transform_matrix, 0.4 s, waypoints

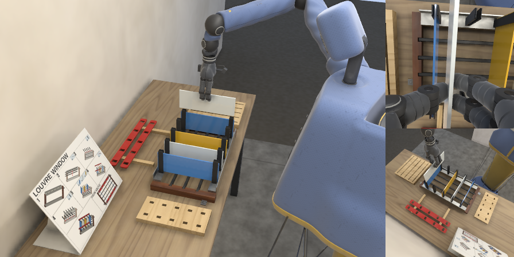R 736 -223 277, -1 3 -100, -39 92 3, 0, tips 0 -11 176, 15 9 177, -15 9 178. Base. Camera -242 1155 1213, 51 -66 -55, -78 -62 3
matrix: -0.919 -0.394 -0.009 0.736 -0.394 0.919 0.033 -0.223 -0.005 0.034 -0.999 0.277; gripper: 0.000; thumb: 0.000 -0.011 0.176; index: 0.015 0.009 0.177; middle: -0.015 0.009 0.178
base: 0.000 0.000 0.000

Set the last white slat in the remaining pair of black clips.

matrix: -0.918 -0.397 -0.015 0.714 -0.398 0.916 0.044 -0.174 -0.003 0.047 -0.999 0.272; thumb: 0.000 0.019 0.158; index: 0.015 -0.014 0.165; middle: -0.015 -0.016 0.165
base: 0.000 0.000 0.001
